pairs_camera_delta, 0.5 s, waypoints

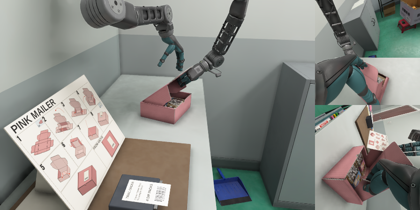R 131 -107 1321, -66 50 56, -51 26 -82, 0, tips 15 37 124, 18 50 124, 4 51 124, -12 55 120. L 59 -172 1104, -26 93 26, -82 -7 -57, 96, tips 15 12 123, 21 -105 125, 4 -106 126, -13 -107 122. Base. Camera 1358, 1 -92 -40

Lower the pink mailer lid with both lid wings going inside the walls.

R: position x=+1 y=+1 z=+1 rotation rx=-0.6 ry=+0.1 rz=-0.5 thumb thumb_x=+5 thumb_y=+18 thumb_z=-7 index index_x=+1 index_y=-12 index_z=-6 middle middle_x=+0 middle_y=-2 middle_z=-1 ring ring_x=+0 ring_y=+0 ring_z=+0 | L: position x=+32 y=-28 z=+70 rotation rx=-2.7 ry=+8.5 rz=+9.4 thumb thumb_x=+0 thumb_y=+0 thumb_z=+0 index index_x=+0 index_y=+0 index_z=+0 middle middle_x=+0 middle_y=+0 middle_z=-1 ring ring_x=+0 ring_y=+0 ring_z=+0 | base forward=+0 left=+0 turn_left=+0.0
